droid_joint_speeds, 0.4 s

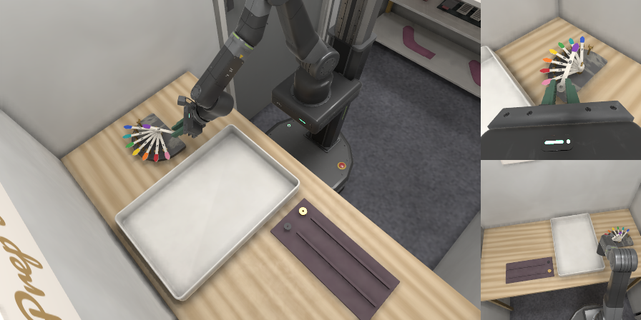R joints 10 36 93 100 -24 98, 609 -174 945, 59 -51 -62, -64 -77 3, 18. Torso joints 441. Base. Camera 834 492 1864, -29 -39 -87, -73 68 -7

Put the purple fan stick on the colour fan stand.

[0.32, 0.25, -0.31, -0.11, 0.03, 0.11, 1.00, 0.000, 0.000, 0.000, 0.000]
